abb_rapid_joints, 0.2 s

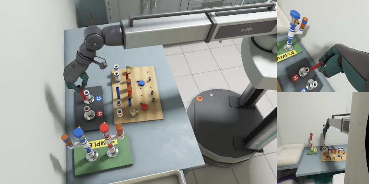R joints -21 95 300 13 -60 -22, 848 366 1065, -1 0 -100, 76 65 -1, 5, tips 15 37 121, 24 58 122, 5 56 123, -8 28 64, -17 31 57. Torso joints 702. Base. Camera 535 835 1803, 9 -54 -84, -99 -13 -2
MoveAbsJ [-21.2,94.8,300.0,13.1,-60.3,-22.0], vmax, fine, tool0;
g_MoveTo 5.1;
Set_thumb [15.4,37.2,121.3];
Set_index [23.7,58.4,122.0];
Set_middle [5.3,56.3,122.6];
Set_ring [-7.9,28.4,64.3];
Set_little [-17.2,31.2,56.6];
Set_torso [702.0];
Set_base [0.0,0.0,0.0];

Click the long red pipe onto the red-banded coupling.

MoveAbsJ [-21.6,92.5,302.3,13.1,-57.5,-21.7], vmax, fine, tool0;
g_MoveTo 0.0;
Set_thumb [16.3,54.0,114.6];
Set_index [22.5,51.1,120.0];
Set_middle [5.2,46.7,117.9];
Set_ring [-8.0,28.4,63.1];
Set_little [-16.3,31.0,58.1];
